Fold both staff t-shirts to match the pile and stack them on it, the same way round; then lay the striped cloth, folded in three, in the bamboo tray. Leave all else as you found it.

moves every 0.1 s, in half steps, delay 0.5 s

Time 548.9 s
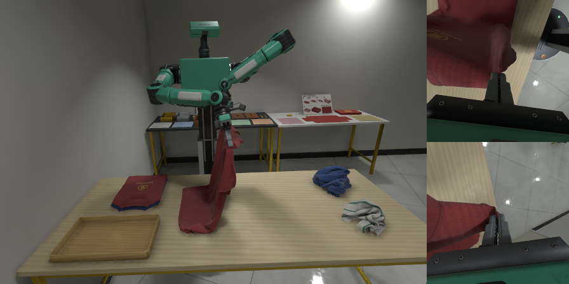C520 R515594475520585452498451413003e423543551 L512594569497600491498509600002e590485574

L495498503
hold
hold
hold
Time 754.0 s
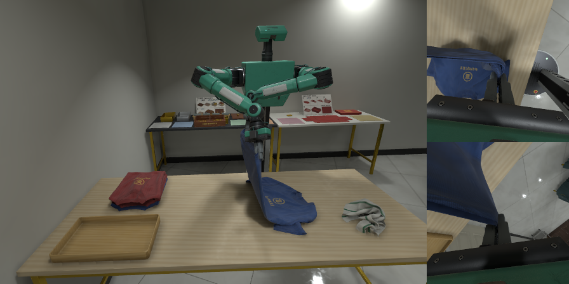C520 R545610479502587450578468446003e482525566 L543610576482598489496511599004e639531558

R508498502 L507498504 B500496500
R510498503 L507498504 B500496500
R514498504 L512498503 B500495500
R515496504 L516498502e513492499 B500494500
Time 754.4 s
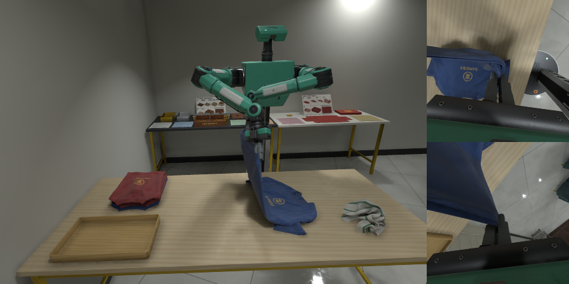C520 R546610479502587450578468446003e482525565 L543610576482598489496511599004e639531558

R515498504 L517496505e513492499 B500493500
R518496503 L517496505 B501493500
R518496503 L518498503 B501492500
R520498503 L520500501 B500491500
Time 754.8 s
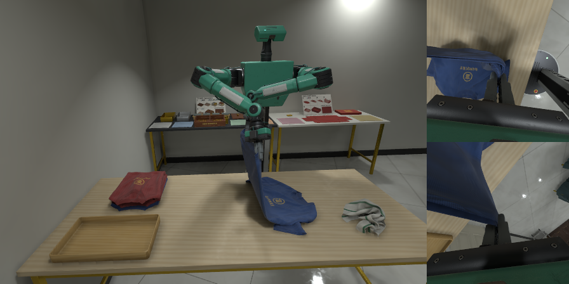C520 R545610479502587450578468446003e481525565 L543610576482598489496511599004e639531558

R522500504 L522498504 B500490500
R524498504 L523498506 B500490500
R524496504 L526498505 B500489500
R526498505 L526498503 B500488500
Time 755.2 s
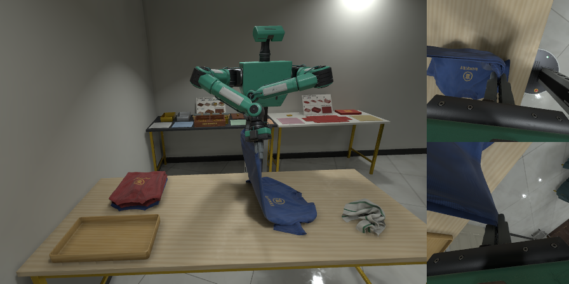C520 R546610479502587450578468446003e480526564 L543610576482598489496511599004e638530558

R526498505 L526498503 B500488500
R526498503 L528498503 B500487500
R531498502 L530498504 B500486500
R532498504 L530498504 B501486500
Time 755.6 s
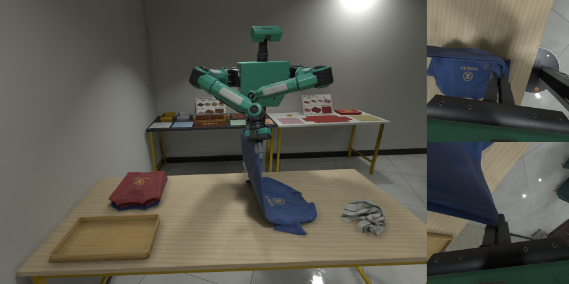C520 R546610479502587450578468446003e479526563 L543610575482598489496511599004e638530557

R530498504 L530498504 B500486500
R532496504e530500489 L532498503 B500485500
R534496505e532498490 L534498505 B500484500
R534496505 L533498507 B501484500
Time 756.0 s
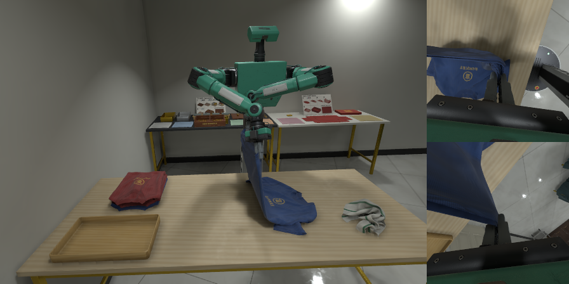C520 R546610479502587450578468446003e478526561 L543610576482598489496511599004e638529557

R534500505 L534498505 B500484500
R532498503 L535498501 B500483500
R534498503 L536498504e536496505 B500483500
R536496505 L536498505e536492505 B500483500
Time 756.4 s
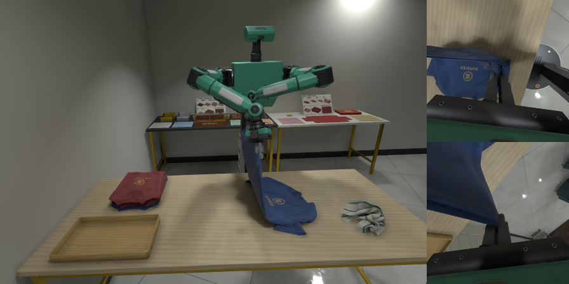C520 R546610479502587450578468446003e476526559 L544610575482598489496511599004e638529557

R536498505 L534498505 B500483500
R538496504 L536498504 B500482500
R538498504 L538500506 B501482500
R536496504 L536498504 B501482500
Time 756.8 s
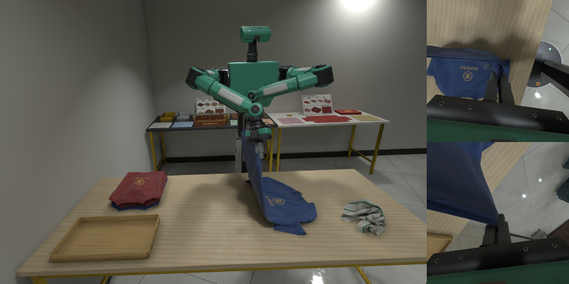C520 R546610479502587450578468446003e475526557 L544610575482598489496511599004e638529557

R536498504 L538498504 B500481500
R536498504 L536498504 B500481500
R536498505 L536498505 B500482500
R536496505 L536498505 B501482499
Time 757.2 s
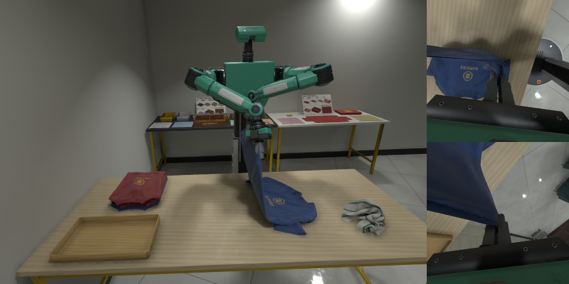C520 R546610480502587450578468446003e474527555 L544610576482598489496511599004e638527558

R536498504 L538500504 B500482499
R536498504 L538500504 B500482500
R536498504 L536498504 B500482501
R538498506 L536496505502502501500e538494519 B501481500
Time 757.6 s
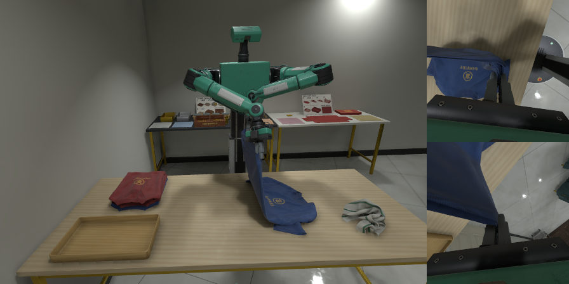C520 R546610479502587450578468446003e472527554 L544610576482598489496511599004e638527560

R534496503 L534498503e540494519 B500482500
R532498503 L534500503e540492519 B500482500
R534498505 L534498505e534496520 B500483500
R534496505 L534498505 B501483500
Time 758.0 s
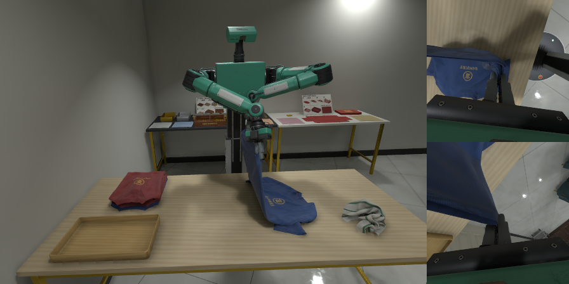C520 R546610479501587450578468446003e471529553 L544610576482598489497511599004e639527562

R532498504 L532498504 B500483500
R531498502 L532498503 B500483500
R530498504 L530498504 B500484500
R528496505 L528498505 B501485500
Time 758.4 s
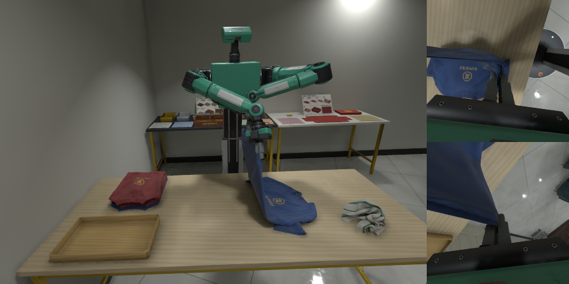C520 R546610479501587450578468446003e470530552 L544610576482598490497510599004e640525566

R529498506 L528498503 B500485500
R528498503 L528498503 B500485500
R526498503 L526498505 B500486500
R524496504 L524498504 B500486500
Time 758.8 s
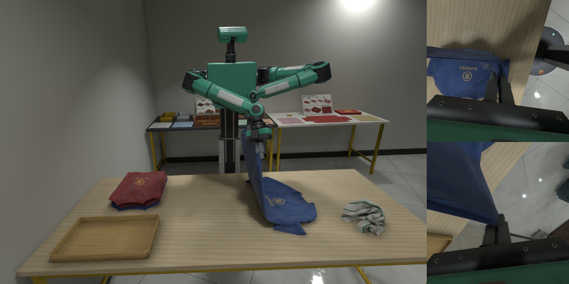C520 R546610479501587450578468446003e470531552 L545610576482598489497510599004e640525570

R524498504 L524500504 B500487500
R522498504 L522498504 B500487500
R520496503 L520498503 B501488500
R520498503 L520498503 B500489500
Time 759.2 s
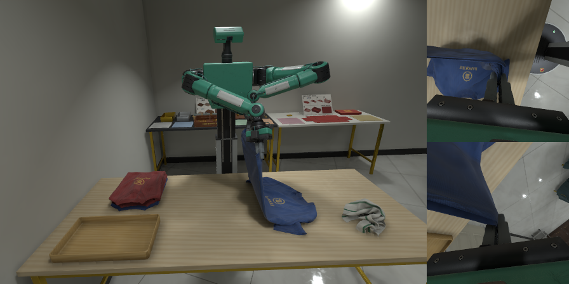C520 R546610479501587450578468446003e469532553 L545610576482598489497510599004e641525574

R518498503 L518498503 B500490500
R517498505 L517498505 B500490499
R517496505 L517498507 B501491500
R512496503 L514498504e515492514 B500492500
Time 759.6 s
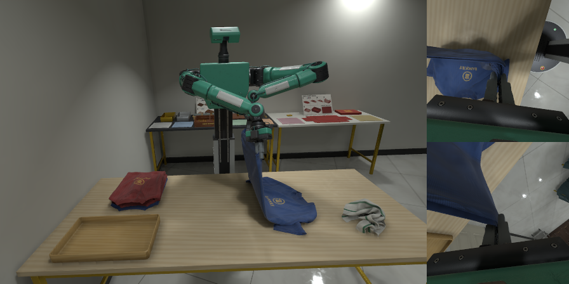C520 R546610479501587450578468446003e469534553 L544610576482598489497510599004e641525579

R512498503 L512498501 B500492500
R512496503 L512498501 B500493500
R509498505 L509500505 B500494500
R508498502 L507498504 B500495500
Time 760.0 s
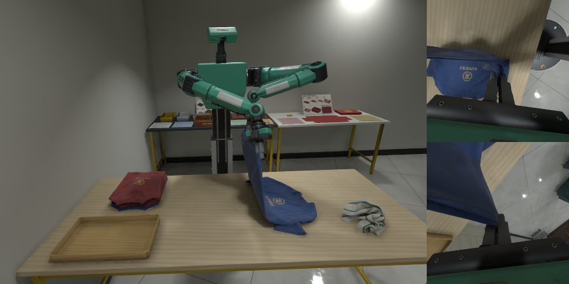C520 R546610479501587450578468446003e469535554 L544610576482598489497510599004e641525582

R507498504 L507498504 B500495500
R505496503 L505498503 B500496500
R501498502500502500500 L503498503 B500497500
R499498502
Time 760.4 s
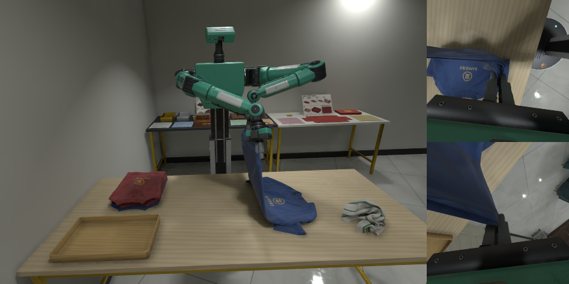C520 R546610479501587450578468446003e469535554 L544610575482598489497510599004e641524585

L499498502 B500499500
R499496504
hold
L497498503
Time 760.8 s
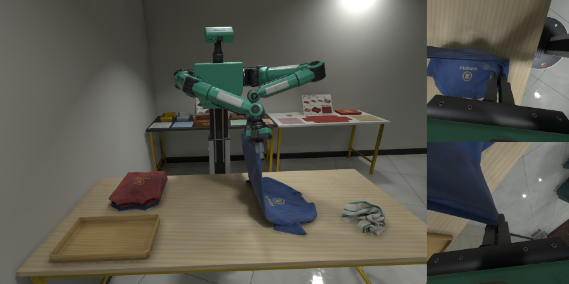C520 R546610479501587450578468446003e469536555 L544610576482598489497510599004e641524587

hold
R497498503
hold
hold
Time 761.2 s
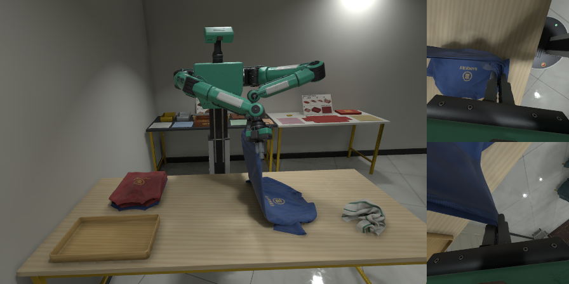C520 R546610479501587450577468445003e470536555 L544610575482598489497510599004e641524587

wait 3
R497496503
Re506508502 Le501502502
L497496503
Re504512501 Le503506505
hold
Re502516501 Le505510505
Re502516501 Le504510507
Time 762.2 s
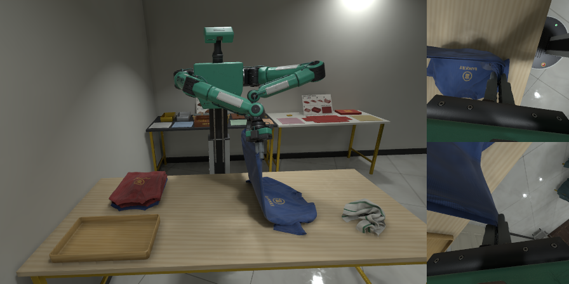C520 R546610479501587450577468445003e470536555 L544610576482598489497510599004e641524588

Re502518501 Le504512509
Re502516501 Le504512509
R497494503e502518501 Le504514509
Re502520501 Le504514509
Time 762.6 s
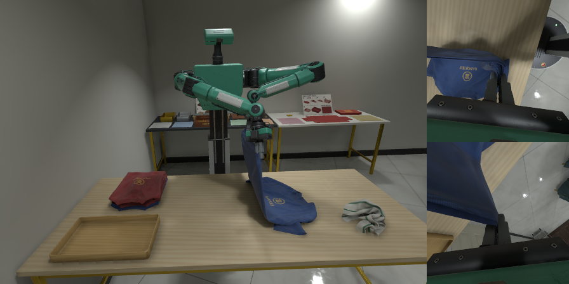C520 R546610479501587450577468445003e469537555 L544610576482598489497510599004e641525588

Re504522501 Le506516510
Re504522501 Le506518510
Re503522503 Le505518512
Re503524503 L497498503e505520512
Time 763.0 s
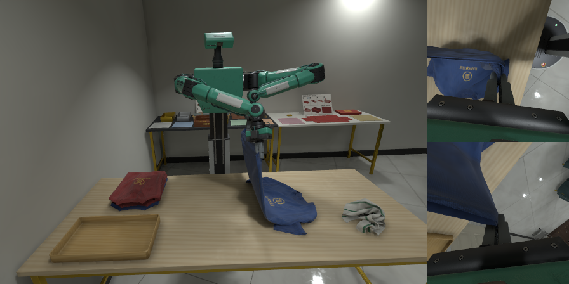C520 R546610479501587450577468446003e468539555 L544610576482598489497511599004e642527590

Re503524503 Le505522512
Re503522503 Le503520511
Re503524503 Le503522511
Re505524503 L497498503e503522511
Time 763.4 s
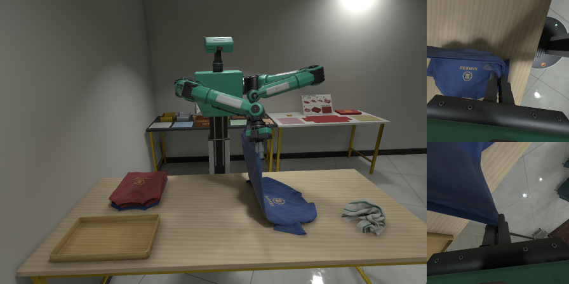C520 R546610479501587450577468445003e467542555 L544610575482598489497511599004e642530591

Re505524503 Le503524511
R497496503e505526503 Le503524511
Re505526503 Le503524511
Re505524503 L497498503e501524511
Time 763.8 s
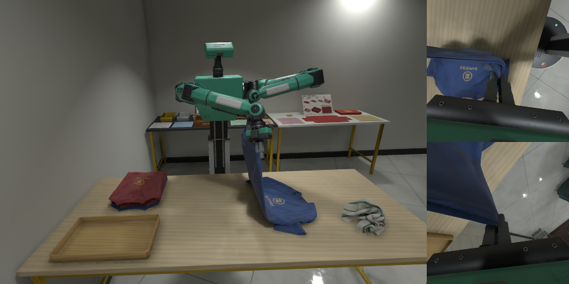C520 R546610479501587450577468446003e467546555 L545610575482598489498511599004e643534594

Re507524504 Le501524511
Re507526504 Le501526511
Re507526504 Le501526511
Re509528505 Le501526511
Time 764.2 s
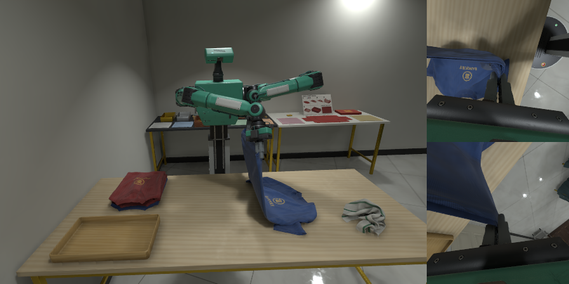C520 R546610479501587450577468445003e466550556 L545610575482598489497511599004e644538596

Re509528506 Le499526510
Re509528506 Le500528508
Re509528506 L497498503e500528508
Re511528507 Le500528508
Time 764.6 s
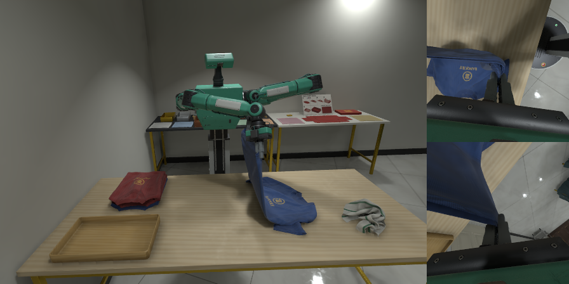C520 R546610479501587450577468445003e466554556 L544610575482598489498511599004e644543598

Re511528507 Le500528508
Re511528507 L497498503e498528506
Re511528507 Le498528506
R497500503e512528507 Le498528506
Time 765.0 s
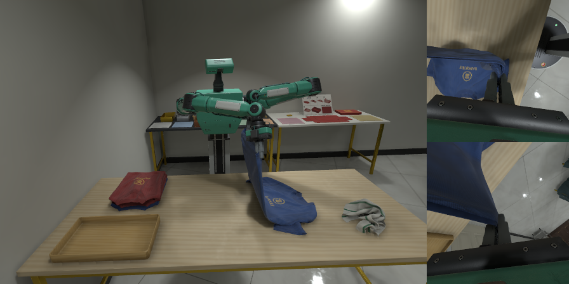C520 R546610479501587450577468445003e467558557 L545610575482598489498511599004e644548601

Re512528507 Le498528508
Re514530508 Le496528507
Re514530508 Le497530505
Re514530508 L497498503e497530505
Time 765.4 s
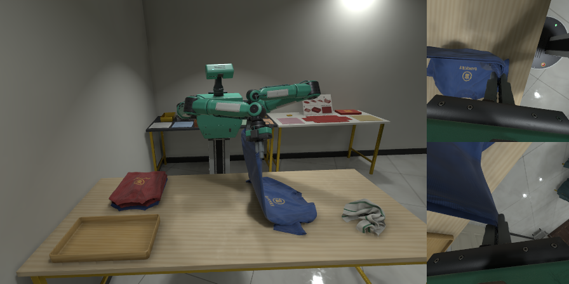C520 R546610479501587450577468445003e468563559 L545610576482598489498511599004e644553603

Re516530509 Le497528505
Re516530509 Le497528505
Re516526509 Le497526503
Re514524508 L497500503e497522503
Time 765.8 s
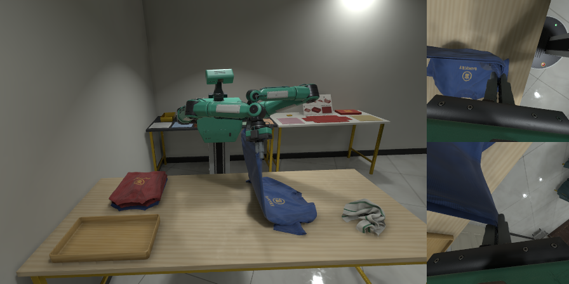C520 R546610479501587450577468445003e469568560 L545610576482598489498511599004e643558604

R497498503e515520506 Le498518501
Re513518506 Le498516501
Re513516506 Le498514499
Re511516505 Le498512499
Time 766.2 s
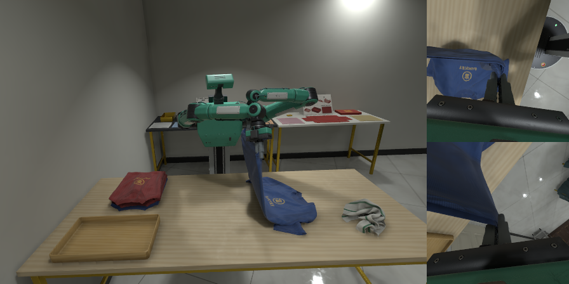C520 R546610479501587450577468445003e471573562 L545610576482598489498511599004e643563606

hold
Re510512503 Le498508499
hold
hold
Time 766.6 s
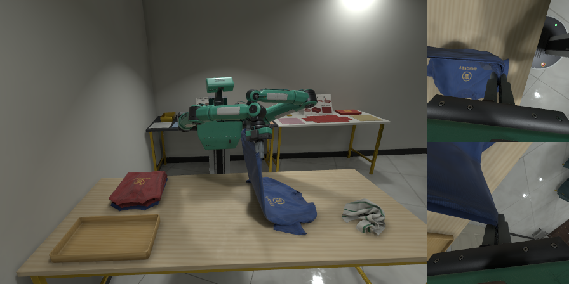C520 R546610479501587450577468445003e472576563 L545610576482598489498511599004e642567607

hold
hold
R497500503
hold
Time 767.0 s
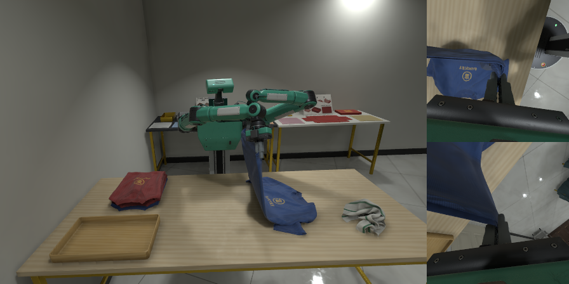C520 R546610479501587450577468445003e473578564 L545610576482598489498511599004e642568607

L497500503
R482514504 L483514502
R462534502 L460536502
R444550499 L444550499
R438554498502500499500 L440552498
R442552501 L446552502
R447550504 L448552502e455492459
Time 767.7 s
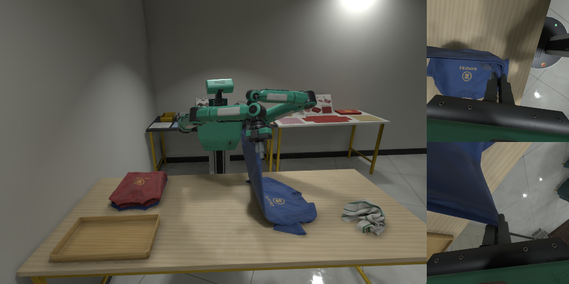C520 R546610479501587450577468445003e473578564 L545610576482598489498511599004e642568607

R447550504 L448550502
R446552502 L446550502
R444552499502500501500 L444550501500498500500
R444552499 L444552499
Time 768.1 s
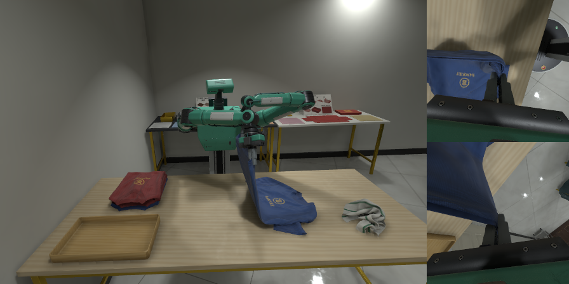C520 R539618479501587450577468445003e460580559 L537618575482598489498510599004e635567599

R444552501 L446552500
R446550502 L446552502e437504456
R446550502 L446552502
R446550502 L446550500
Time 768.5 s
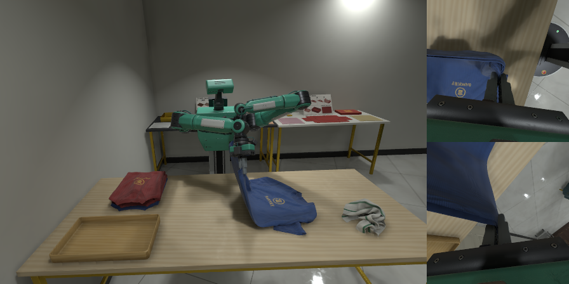C520 R526630479501587451577468445003e447583557 L524630575482598489498510599004e625565590

R446552500502500501500 L446550500
R446552500 L446552500
R446552500 L448552501
R446552502 L448552501498500499500e430518469
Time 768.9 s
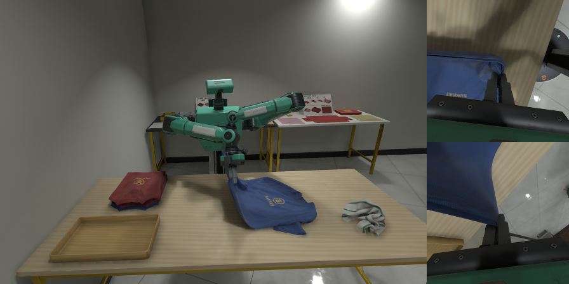C520 R515641479501587451578469445003e436587555 L513642575482598490497510599004e612566580

R446550502e462522504 L446550502e429518471
R446550502e464522505 L446550502e431526471
R446552500502500501500e464526505 L448552501e437532473
R448552501 L449552499e436534477
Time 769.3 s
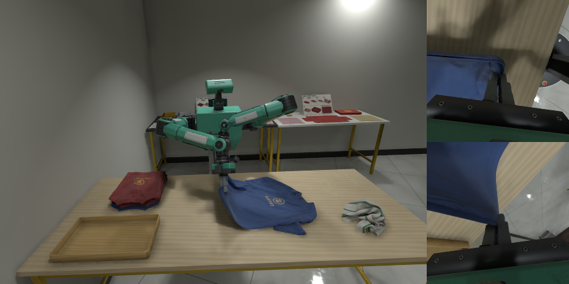C520 R504652478501588452578469445003e426592555 L502652575482598490497510599004e598568571

R449552499 L448552501e435536478
R448552501 L446550502e437538481
R448550501 L448552502e438538483
R446550502 L448552501
